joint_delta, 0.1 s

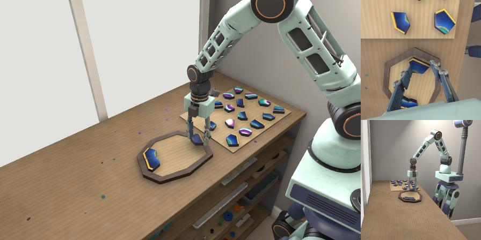R joints -25 37 -24 113 25 35 71, 474 42 67, 0 0 -100, -100 -5 0, 59. Torso joints 433. Base. Camera 41 708 754, 49 -63 -61, -79 -61 -1

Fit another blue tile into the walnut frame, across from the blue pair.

R504503505501504495495494 B500500500
